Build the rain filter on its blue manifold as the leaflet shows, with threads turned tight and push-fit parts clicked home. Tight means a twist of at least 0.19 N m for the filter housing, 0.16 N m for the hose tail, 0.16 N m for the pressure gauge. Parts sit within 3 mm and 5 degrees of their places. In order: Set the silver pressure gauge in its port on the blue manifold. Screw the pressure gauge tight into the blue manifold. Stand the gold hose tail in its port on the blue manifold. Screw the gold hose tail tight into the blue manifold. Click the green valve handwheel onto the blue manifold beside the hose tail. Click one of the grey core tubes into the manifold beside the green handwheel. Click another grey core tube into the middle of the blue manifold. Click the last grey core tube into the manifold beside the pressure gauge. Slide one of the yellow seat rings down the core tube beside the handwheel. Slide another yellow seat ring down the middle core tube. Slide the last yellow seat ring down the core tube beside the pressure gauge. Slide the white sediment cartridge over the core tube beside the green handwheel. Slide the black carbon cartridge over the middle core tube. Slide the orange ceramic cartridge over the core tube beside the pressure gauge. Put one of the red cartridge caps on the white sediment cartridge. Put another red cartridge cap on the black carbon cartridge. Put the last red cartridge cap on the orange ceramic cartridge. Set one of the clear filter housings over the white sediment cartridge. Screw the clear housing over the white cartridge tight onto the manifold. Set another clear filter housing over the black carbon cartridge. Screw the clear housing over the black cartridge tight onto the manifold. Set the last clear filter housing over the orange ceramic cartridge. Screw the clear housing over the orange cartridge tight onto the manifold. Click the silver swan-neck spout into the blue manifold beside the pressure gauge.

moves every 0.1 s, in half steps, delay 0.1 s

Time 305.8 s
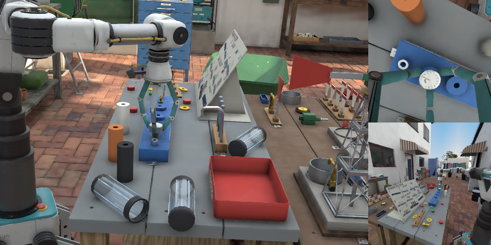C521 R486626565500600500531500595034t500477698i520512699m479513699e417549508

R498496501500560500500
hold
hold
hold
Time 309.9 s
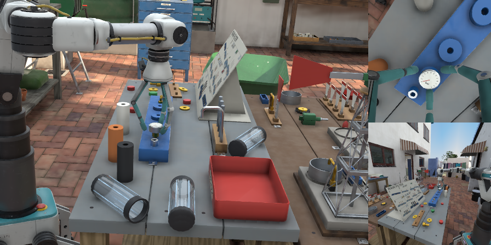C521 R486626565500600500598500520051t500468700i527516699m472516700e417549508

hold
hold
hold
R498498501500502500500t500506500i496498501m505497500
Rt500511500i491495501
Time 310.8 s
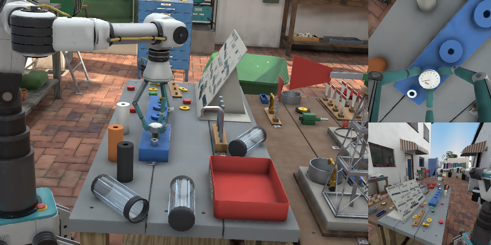C521 R486626565500600500599500515038t500474700i522512700m478513700e417549508

R496498501500622500500t500527491i469483487m529482487
R498496501500638498500t500521494i474486491m523485491
R498496501500644498500i474486490
R498496501500646500500t500519494
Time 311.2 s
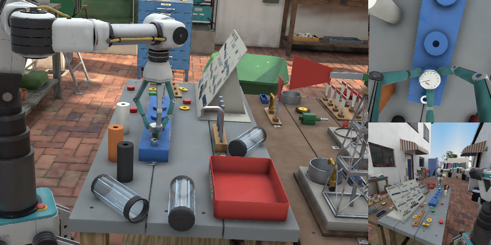C521 R485626565500600500586500448035t500477699i521512699m479513699e417549508

R498496501500648500500m522484491
R498496501500648500500
R498496501500648500500
R498496501500646500500
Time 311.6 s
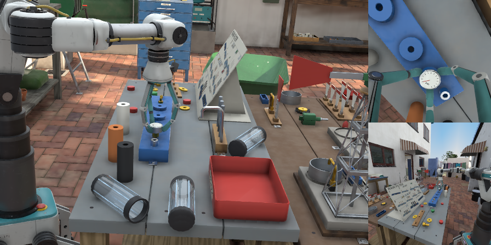C521 R486626565500600500522500403035t500477699i521512699m479513699e417549508

R498496501500646500500
R498496501500646500500
R498496501500648500500
R496496501500648500500e502508499
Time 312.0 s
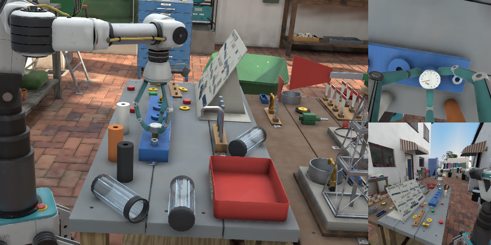C521 R486626565500600500446500416035t500477699i521512699m479513699e417548508

R496496501500648500500
R496496501500646500500
R496496501500646500500
R498496501500646500500
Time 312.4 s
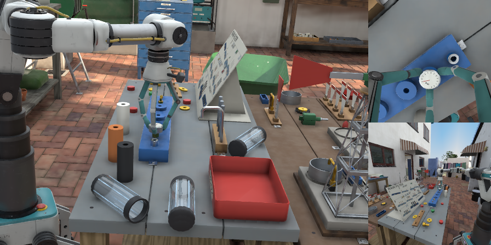C521 R486626565500600500402500480035t500476699i521512699m479512699e417549508

R498496501500648500500t500522493i471485488m526483489
R498496501500648500500t500525492i467483487m529481488
R498496501500648500500t500519494i474487490m522484491
R498496501500646500500
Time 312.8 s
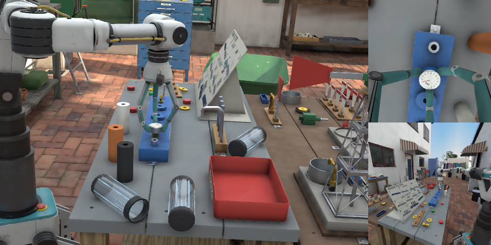C521 R486626565500600500417500556035t500477699i520512699m479512699e417549508

R497496503500646500500
R497496503500646500500i475486491m523485491
R497496503500646500500
R498496501500646500500
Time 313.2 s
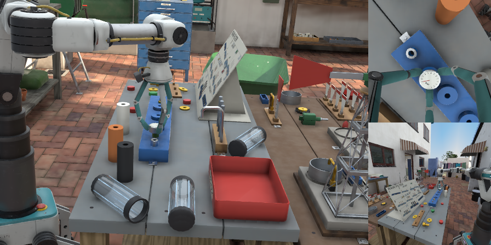C521 R486626565500600500482500598035t500476699i521512699m479512699e417549508

R498496501500648500500
R498496501500640500500
R498496501500604500500
hold
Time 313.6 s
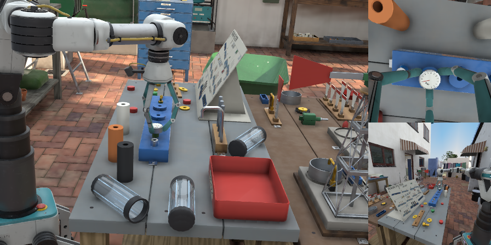C521 R485626565500600500554500584035t500476699i521512699m479512699e417548508

hold
hold
hold
hold
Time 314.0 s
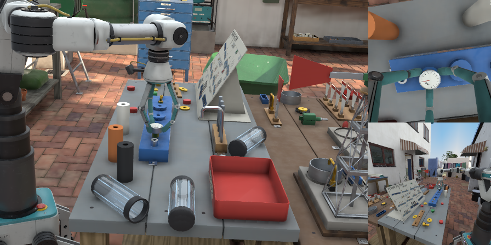C521 R486626565500600500562500579036t500476699i521512699m478512699e417548508

Rt500510497i487493496m512492496
R498496501500498500500t500499500i500500501m500500501
Ri501500500m499500500
R498496501500488500500t500499500i501501500m499501500
R498496501500452500500t500499500i501501499m499501499e500506498
R498498501500410500500t500498500i502501500m498501500
R498498501500378500500t500494500i505503500m495503500
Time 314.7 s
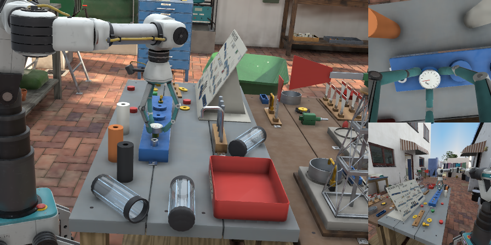C521 R486626565500600500551500586040t500474699i523514700m476513699e417549508

R498498501500362500500
R498496501500356500500m497502500
R498496501500354500500
R498498501500354500500
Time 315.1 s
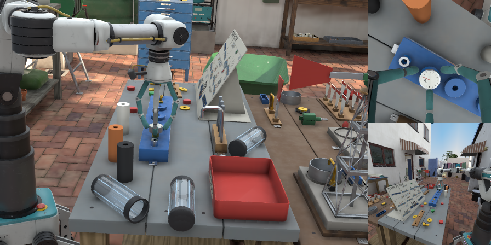C521 R486626565499600500481500598051t500468699i528516700m472516700e417549508

R498498501500354500500t500500501
R498498501500354500500
R498496501500352498500
R496496501500352498500e497504497
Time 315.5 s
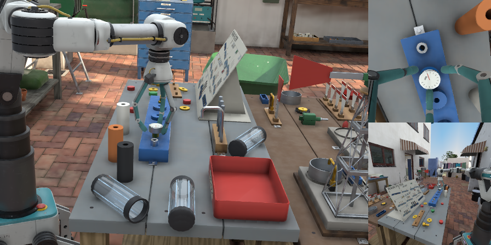C521 R486626565499600500417500555051t500468700i528516700m472516700e417549508

R496498501500352500500
R498498501500354500500
R498498501500354500500
R498496501500354500500
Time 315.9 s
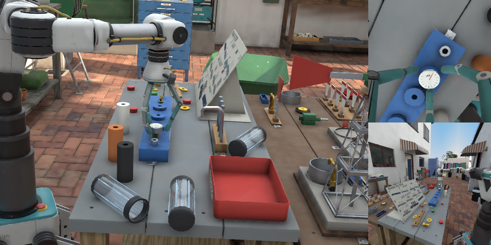C521 R486626565500600500402500478051t500468700i528516700m472516700e417549508

R498496501500354500500
R498496501500354500500
R498498501500354500500
R498496501500354500500
